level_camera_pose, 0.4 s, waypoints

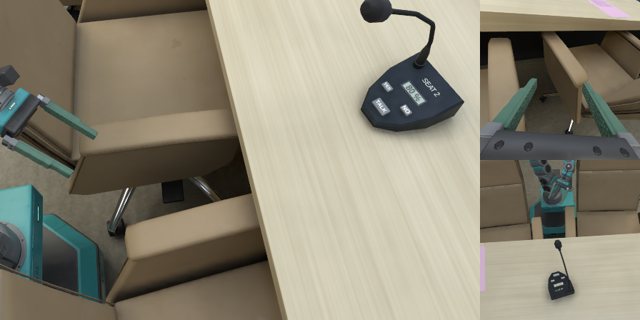R -285 685 397, 80 52 -31, -27 -15 -95, 80. Camera 1461, 0 87 49, 100 -1 0
R429671349580552469473485405080

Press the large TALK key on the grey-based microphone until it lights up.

R429659349579552469473485405080
